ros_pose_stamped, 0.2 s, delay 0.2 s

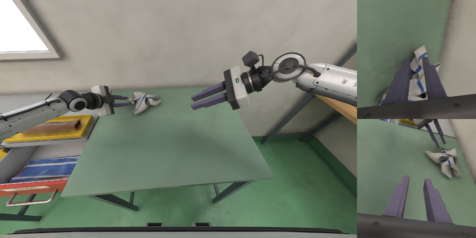R 490 -62 1028, 19 80 -58, 98 -9 19, 29. L 667 294 885, 73 -30 -61, 68 21 70, 24. Base. Head 0 48. Camera 149 0 1314, 67 0 -74, 0 -100 0
right_pose: {position: {x: 0.4896, y: -0.0624, z: 1.0277}, orientation: {x: -0.627, y: -0.628, z: -0.391, w: 0.243}}
right_gripper: {position: 0.0286}
left_pose: {position: {x: 0.6666, y: 0.2936, z: 0.8849}, orientation: {x: 0.609, y: 0.661, z: 0.154, w: 0.411}}
left_gripper: {position: 0.0237}
base: {forward: 0.0000, left: 0.0000, turn_left: 0.000}
head: {pan: -0.001, tilt: 0.839}

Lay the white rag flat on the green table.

right_pose: {position: {x: 0.4897, y: -0.0624, z: 1.0275}, orientation: {x: -0.628, y: -0.628, z: -0.391, w: 0.243}}
left_pose: {position: {x: 0.6802, y: 0.2887, z: 0.8807}, orientation: {x: 0.609, y: 0.660, z: 0.154, w: 0.411}}
